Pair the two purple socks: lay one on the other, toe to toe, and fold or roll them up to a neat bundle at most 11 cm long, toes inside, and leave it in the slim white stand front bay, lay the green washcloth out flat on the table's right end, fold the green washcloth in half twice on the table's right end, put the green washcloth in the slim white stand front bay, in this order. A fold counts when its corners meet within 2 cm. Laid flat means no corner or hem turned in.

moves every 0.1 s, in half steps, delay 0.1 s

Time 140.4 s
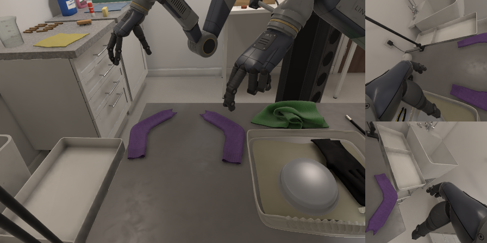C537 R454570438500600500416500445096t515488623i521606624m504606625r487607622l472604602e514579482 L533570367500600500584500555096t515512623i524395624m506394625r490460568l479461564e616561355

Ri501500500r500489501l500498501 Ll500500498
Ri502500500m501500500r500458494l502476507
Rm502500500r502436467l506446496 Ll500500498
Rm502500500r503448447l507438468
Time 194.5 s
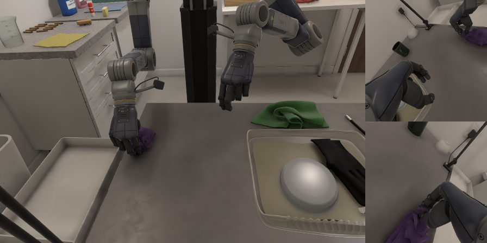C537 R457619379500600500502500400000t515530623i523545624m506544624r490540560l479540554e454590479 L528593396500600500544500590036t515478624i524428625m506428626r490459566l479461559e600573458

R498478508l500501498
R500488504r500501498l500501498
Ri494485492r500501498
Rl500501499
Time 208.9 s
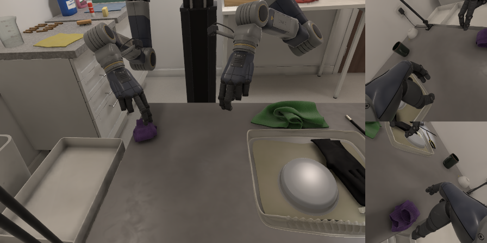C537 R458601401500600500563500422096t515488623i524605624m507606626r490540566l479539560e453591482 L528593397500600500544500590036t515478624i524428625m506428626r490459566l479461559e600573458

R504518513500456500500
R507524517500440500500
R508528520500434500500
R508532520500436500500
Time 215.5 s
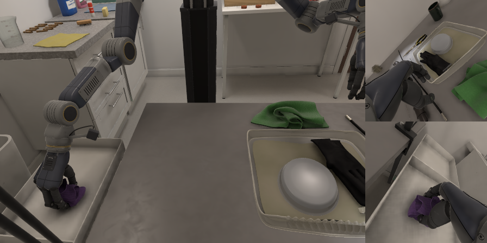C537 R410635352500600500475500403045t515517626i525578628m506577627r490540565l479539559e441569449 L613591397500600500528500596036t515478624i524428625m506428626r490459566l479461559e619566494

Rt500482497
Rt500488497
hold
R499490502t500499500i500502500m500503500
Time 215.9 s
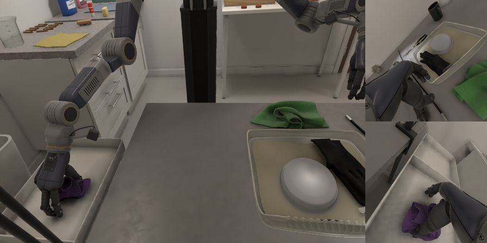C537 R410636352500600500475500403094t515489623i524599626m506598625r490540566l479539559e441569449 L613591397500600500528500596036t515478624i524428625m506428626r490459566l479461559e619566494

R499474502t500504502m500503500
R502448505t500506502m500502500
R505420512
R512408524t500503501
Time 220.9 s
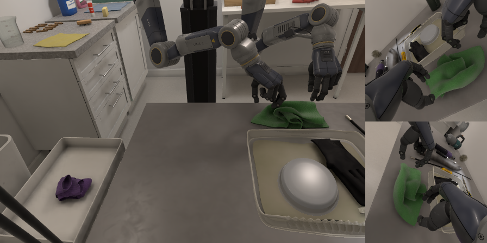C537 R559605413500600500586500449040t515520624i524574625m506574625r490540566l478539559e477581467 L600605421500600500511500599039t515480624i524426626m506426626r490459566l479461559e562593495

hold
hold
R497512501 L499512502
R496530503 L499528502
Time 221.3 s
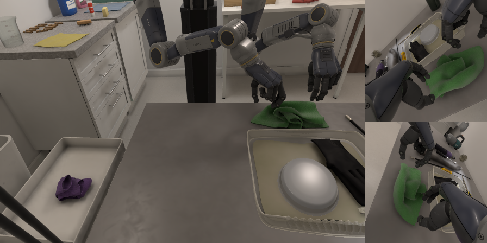C537 R559605413500600500586500449040t515520624i524574625m506574625r490540566l478539559e477582467 L600606421500600500511500599039t515480624i524426626m506426626r490459566l479461559e562593495

R495548504 L497546501
R495558502 L496556503e459498497
R496554503 L498550504
R498540504 L498542504
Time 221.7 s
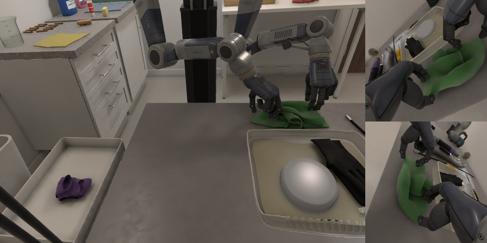C537 R558617413500600500586500449040t515520624i524574625m506574625r490540566l478539559e475584470 L599616421500600500511500599039t515480624i524426626m506426626r490459566l479461559e554593494

R499526502 L501528503
R499516502 L499514502
L499504502
L499502502i499500500
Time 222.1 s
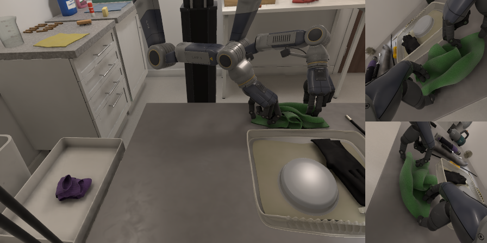C537 R558622413500600500586499449039t515519624i524574625m506574625r490540566l478539559e474584471 L600621421500600500511500599039t515480624i524426625m506426625r490459566l479461559e550593494

Rm500500501
Rt500504500i500497500m500497500 Lt500496500i500505500m500505500
Rt500505500i500496500m500496500
Rm500495500 Lt500496500i500505500m500505500
Rt500504500i500496500m500496500 Lt500496500i500506500m500505500
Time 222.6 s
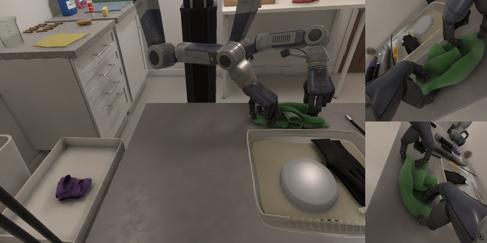C537 R558622413501600499586499449033t515523624i524571625m506571625r490540566l478539559e474584471 L600621421500600499511501599032t515477624i524429625m506430625r490459566l479461559e550593494

R496502503t500503500i500496500m500496500 Lm500505500
Rt500503500m500496500 Lt500497500i500506500m500505500
Rt500504500i500496500m500496500 Lt500497500i500506500m500505500
Ri500496500m500496500 Lt500496500i500506500m500505500
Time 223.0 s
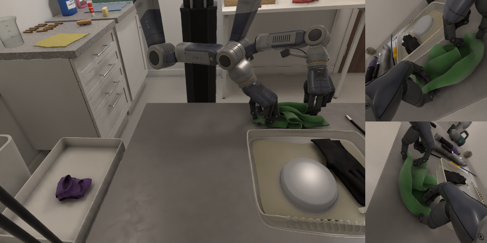C537 R558622413501600499586499449026t515526624i524567625m506566625r490540566l478539559e474585471 L600621421500600499511501599023t515474624i524435626m506435625r490459566l479461559e550593494

Rt500504500m500496500 Lt500496500i500506500m500505500
Rt500504500i500496500m500496500 Lt500496500i500506500m500505500
Rt500504500i500496500m500496500 Lt500496500i500506500m500505500
Rt500504500m500496500 Lt500496500i500506499m500505500
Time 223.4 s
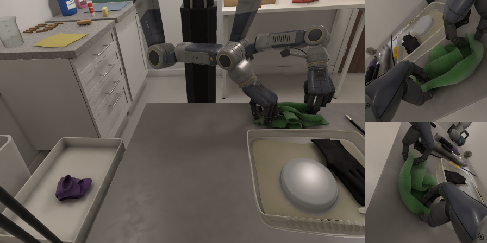C537 R558622413501600499586499449017t515530624i524563625m506562625r490540566l478539559e474585471 L600621421500600499511501599013t515470624i524442626m506441625r490459566l479461559e550593494

Rt500504500i500496500m500496500 Lt500496500i500507499m500505500
Rt500504500i500496500m500496500 Lt500495500i500506500m500505500
Rt500504500m500496500 Lt500494500i499505500m500505500
Rt500505500i500496500m500495500 Lt500493500i499506499m500506500
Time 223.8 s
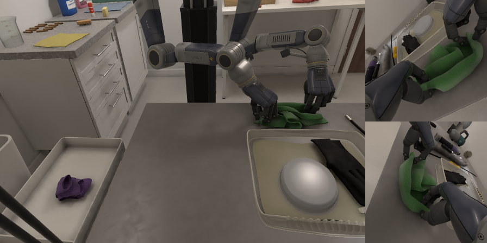C537 R558622413501600499586499449009t515534624i524558625m506558625r490540566l478539559e474584471 L600621421500600500511500599006t515468625i525448626m507446626r490459566l479461559e550593494

Rt500505500i500496500m500495500 Lt500497499m500506499
Rt500506500i500496500m500495500 Lt500488497i499506498m499505498
Rt500508499i500495500m500494499 Lt502473490i496512495m498511494r500500498l500500498
Rt500504499i500494500m500493499 Lt504460483i494518492m498516490r500500497
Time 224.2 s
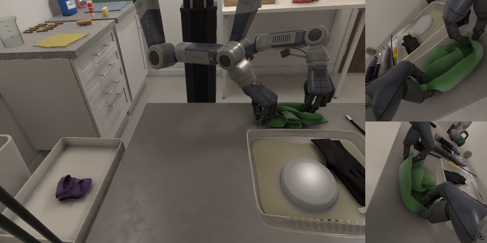C537 R558621413501600499586499449005t515535626i524555626m507555626r490540566l478539559e474584471 L600621421500600500511500599004t515468626i525450626m507449626r490459566l479461559e550593494

Ri500493499m500495499 Lt505458480i493519491m498518489l501500497
Ri499492498m499498499 Lr500500497
Rt501521494i497492497m499492496r500500499l500500499 Lr500500497l501499498
Rt503535486i495487494m498486492r500500497l501500497 Lt505459479l501500498
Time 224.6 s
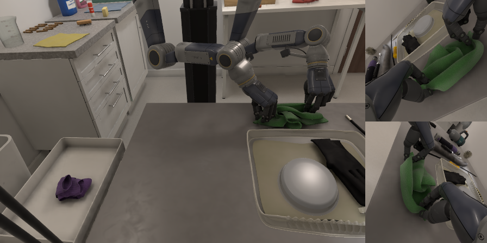C537 R558621413501600499586499449003t515533626i525551626m507552626r490540566l478539559e474584471 L600621421500600500511500599001t515466626i524451625m506450625r490459562l479461556e550593494

R496502503t505544478i494482490m498482488 L497500501r500500497l500500498
R498492504r500500497 L497490501l500500498
R499476502r500500497l501501498 L497474501r500499497l500500498
R499450502m498481489l501501498 L497450501l500499498
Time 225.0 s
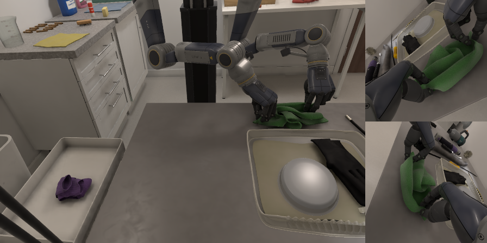C537 R558620413500600500586500449001t515537625i524553626m506552626r490540563l479539556e474584471 L600620421500600500511500599001t515466625i524451625m506450625r490460559l479460554e551593494

R496434503i495480491r500500497l500500498 L498434504i493519490r500499498l500499498
R497442501r500500497l500500498 L498442504
R499462502l500500498 L499462502r499499499l500499499
R499482502r500501497l500501498 L497482501
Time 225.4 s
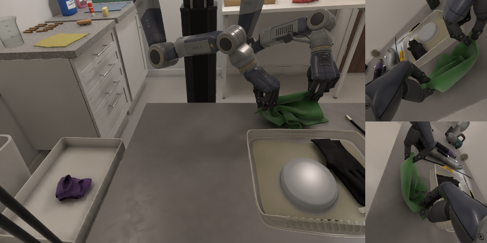C537 R558609413500600499586499449001t515537625i524552626m506552626r490540559l479540554e476583469 L600608421500600500511500599001t515466625i525450626m507450625r490459557l478459552e558593494

L497494501r499499499
Rl500501499 Lr500499499
Rr499501499l500501499 L499498502
Rr499501499
R499498502l500501499
Rr500501499
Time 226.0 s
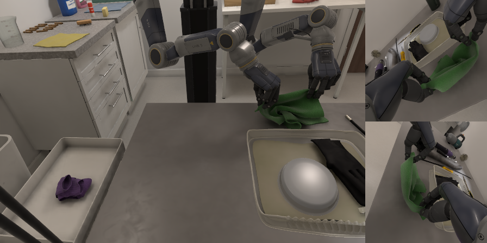C537 R558607413500600500586500449001t515537625i524552626m506552626r490542557l478542551e476582468 L600607421500600500511500599001t515466625i525450626m507450625r490457556l478458551e560593494

hold
Rr500501499
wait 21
R495486502500510500500 L497486496500504500500
R493468501500522500500 L495470488500510500500e540500492
R491444500500538500500 L491446477500516500500e571496481
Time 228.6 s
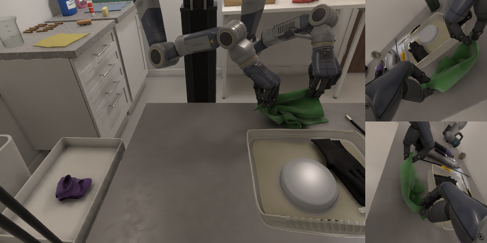C537 R558605413500600500583500445001t514537625i524552626m506552626r490543556l478542551e476582468 L599605420500600500513500599001t515466625i525450626m507450625r490457556l478458551e561593494

R488424498500552500500 L490424468500522500500
R484414496500560500500 L489414465500528500500
R484410496500564500500 L485412463500528500500
R479410496500562500500 L483412464499524502500
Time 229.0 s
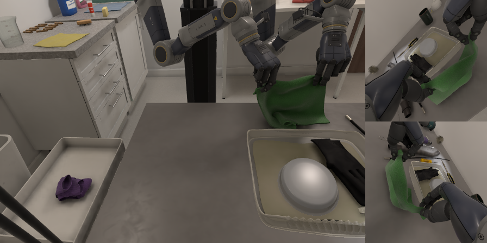C537 R555589412501600500555499416000t513537625i524552626m506552626r490543556l478542551e481580467 L597589413500600500531500595001t516466625i525450626m506450625r490457556l478458551e581591487

R471410496500554500500 L476414467499518502500
R456416493499540502500 L466418475e570450453
R444422491501528503500 L456422481500498500500e571446467
R437426492502520501500 L450426488500492500500e568442472
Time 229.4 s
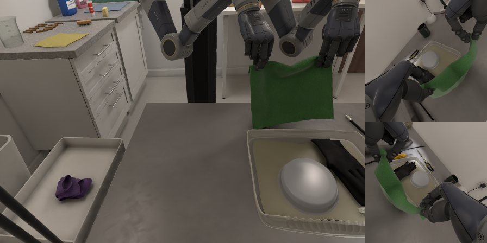C537 R548570410501600499522499402000t513537625i523551626m506552626r490543556l478542551e489573462 L591570406500600500540500592001t516466625i525450626m506450625r490457556l478458551e600580475

R440434494500514500500 L451434490499488502500e559440472
R454450494499508502500 L463452494499490502500e546450481
R471468496501504503500 L477470497e532462490
R487486500 L489484499500498500500e518480496
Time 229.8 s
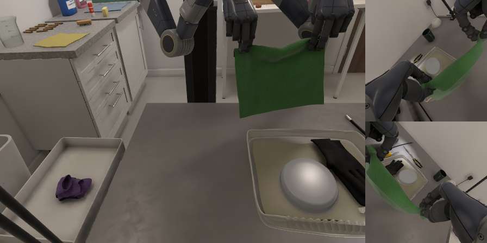C537 R536557408501600499512499401000t512537625i523551626m506552626r490543556l478542551e490568457 L582558403500600500534500594001t516466625i525450626m506450625r490457556l478458551e613568469

hold
hold
hold
hold
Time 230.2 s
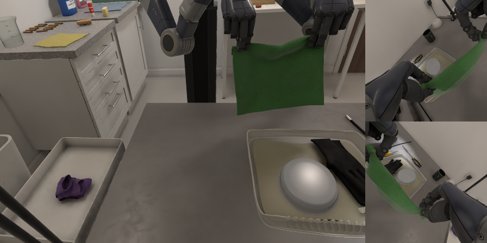C537 R536557408500600500512500401000t512537625i523551626m506552626r490543556l478542551e490567456 L582557403500600501533499594001t516466625i525450626m506450625r490457556l478458551e616565469

hold
hold
hold
hold
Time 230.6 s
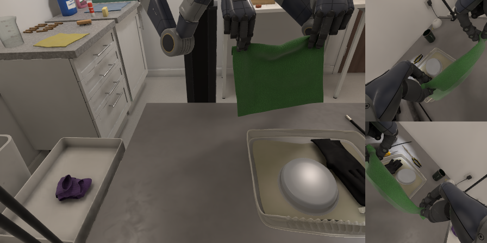C537 R536557408500600500512500401000t512537625i523551626m506552626r490543556l478542551e490567456 L582557403500600501533500594001t516466625i525450626m506450625r490457556l478458551e615565469

hold
hold
hold
hold
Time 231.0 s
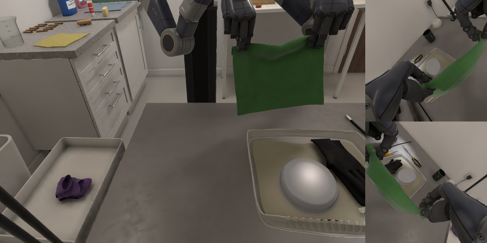C537 R536557408500600500512500401000t512537625i523551626m506552626r490543556l478542551e490567456 L582557403500600501533500594001t516466625i525450626m506450625r490457556l478458551e615565469

hold
hold
hold
hold
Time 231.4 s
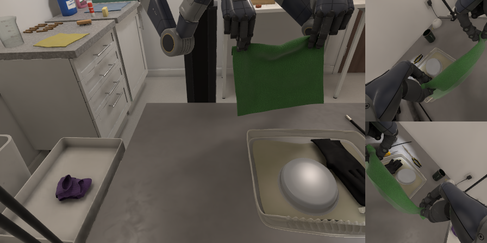C537 R536557408500600500512500401000t512537625i523551626m506552626r490543556l478542551e490567456 L582557403500600501533500594001t516466625i525450626m506450625r490457556l478458551e615565469

hold
R496498500 L496498500
R485498494 L485498494e508490497
R470498484 L472498485e514480491
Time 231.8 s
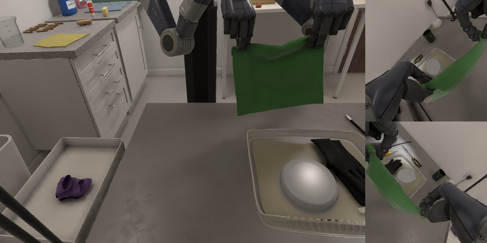C537 R535557408500600500512500401000t512537625i523551626m506552626r490543556l478542551e490567456 L581557403500600501533499594001t516466625i525450626m506450625r490457556l478458551e615565469

R443500470 L448498471e505478469
R421500457 L426500457e490480445
R411502449 L414500449e479480433
R408502448 L413500446e472480429
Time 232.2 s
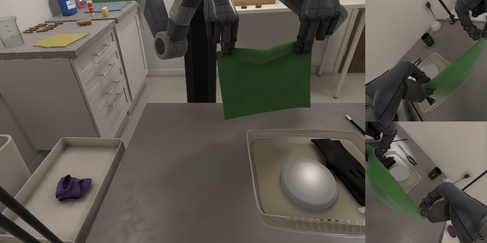C537 R522557400500600500512500401000t512537625i523551626m506552626r490543556l478542551e484568454 L569557395500600501533499594001t516466625i525450626m506450625r490457556l478458551e616560461

R408500448 L412500448e466480431
R410500448 L412500448497500501500e461478432
R410500448498502499500 L412500448e455476434
R408500448 L412502448e449476437
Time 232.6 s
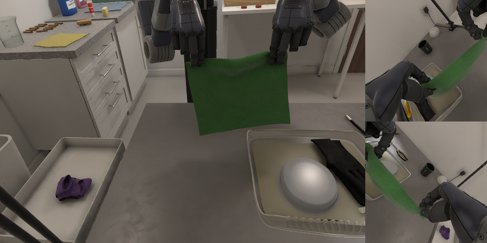C537 R502557387500600500512500401000t512537625i523551626m506552626r490543556l478542551e475569450 L549558382500600501533499594001t516466625i525450626m506450625r490457556l478458551e608555445

R406504447 L413502446e445476442
R409508446 L413506446e439482448
R412512443 L417512443e432490453
R415518442 L420518441
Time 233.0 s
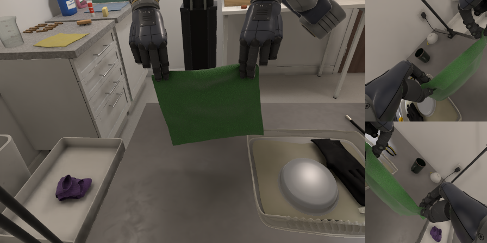C537 R482559375501600500511500401000t512537625i523551626m506552626r490543556l478542551e466568447 L530559370500600501533499594001t516466625i525450626m506450625r490457556l478458551e596549432

R418524441 L420522441
R421526443 L426528443
R436538462 L440540460
R454552485 L457554482
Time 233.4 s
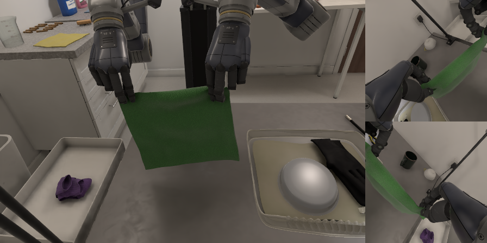C537 R464565362501600500511500401000t512537625i523551626m506552626r490543556l478542551e458566444 L513565356500600501533499594001t516466625i525450626m506450625r490457556l478458551e581546424

R479566518502500501500 L479566518500500500500
R497574548 L499572549503500499500e515548528
R509572570504500502500 L509572570503498499500e526552536
R512566581506500501500 L510568580505500498500e526552541
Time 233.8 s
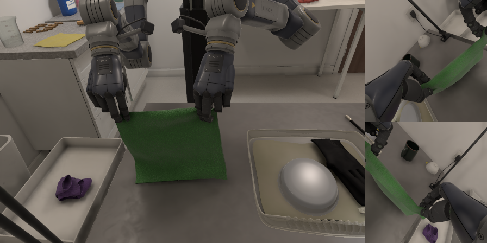C537 R460580367500600501511501401000t512537625i523551626m506552626r490543556l478542551e456574451 L509580362501600502533498594001t516466625i525450626m506450625r490457556l478458551e578553427

R510564584508500502500 L510564584508500497500
R508564583508500502500 L508564585508500497500
R508564583509500500500 L508564585508500497500
R510564584509500500500 L510562584508500497500e516544551
